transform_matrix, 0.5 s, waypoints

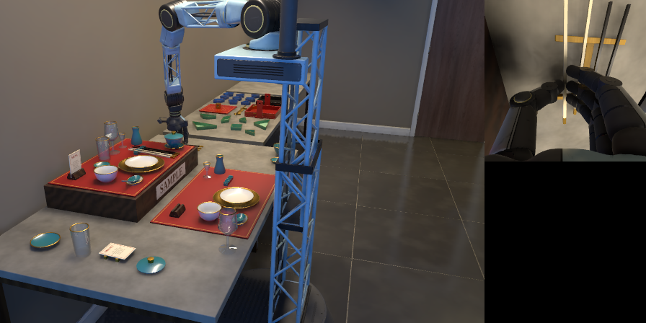R 625 -452 51, 1 -16 -99, 4 -99 16, 2, tips 0 -13 176, 30 10 178, 0 12 178, -30 13 178. Base. Camera -301 1575 826, 25 -90 -37, -96 -27 2
matrix: 0.999 0.035 0.010 0.625 0.036 -0.986 -0.162 -0.452 0.004 0.162 -0.987 0.051; gripper: 0.002; thumb: 0.000 -0.013 0.176; index: 0.030 0.010 0.178; middle: 0.000 0.012 0.178; ring: -0.030 0.013 0.178
base: 0.000 0.000 0.000

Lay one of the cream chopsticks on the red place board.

matrix: 0.999 0.044 0.011 0.508 0.045 -0.986 -0.162 -0.419 0.004 0.162 -0.987 0.121; gripper: 0.000; thumb: 0.000 -0.006 0.172; index: 0.030 0.006 0.177; middle: 0.000 0.009 0.177; ring: -0.030 0.010 0.178
base: 0.000 0.000 0.001
